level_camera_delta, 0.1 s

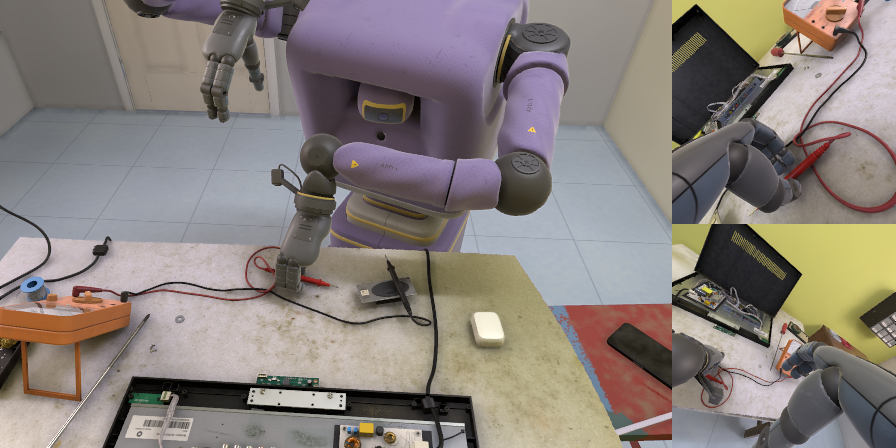R -145 339 686, 0 100 0, -47 0 -88, 83, tips 17 -11 104, 26 92 107, 7 92 107. L -62 594 556, 1 100 5, 31 -5 95, 16, tips 17 -24 106, 26 -56 106, 7 -56 106. Camera 610, 0 65 76, 100 0 0

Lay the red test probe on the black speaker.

R500500500 L500501501500500500501t500500500i500500500m500500500
